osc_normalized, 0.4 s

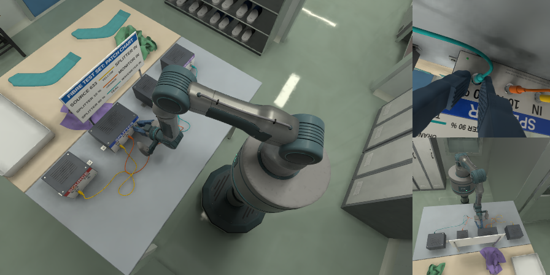R 666 122 52, 86 4 -51, -5 100 0, 17. Base. Camera 202 390 1082, 13 -37 -92, -86 -50 8

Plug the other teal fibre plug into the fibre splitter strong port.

[-0.017, 0.008, 0.060, 0.000, 0.000, 0.000, 0.62, 0.000, 0.000, 0.000]
